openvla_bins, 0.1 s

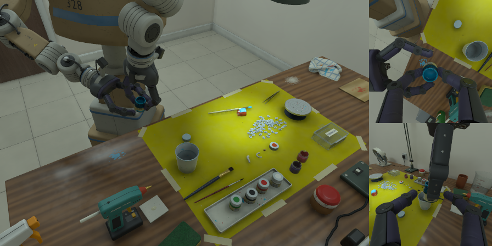R -128 -51 691, 86 47 -19, -47 59 -66, 52, tips 0 -34 146, 0 34 146. L -120 -55 679, -14 59 80, 86 47 -19, 23, tips 0 19 145, 0 -20 146. Camera 1396, 1 -73 -68

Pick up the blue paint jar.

128 128 128 128 128 128 105 128 128 128 128 128 128 128 128 128 128 128 128 16 128 128 128 128 128 128
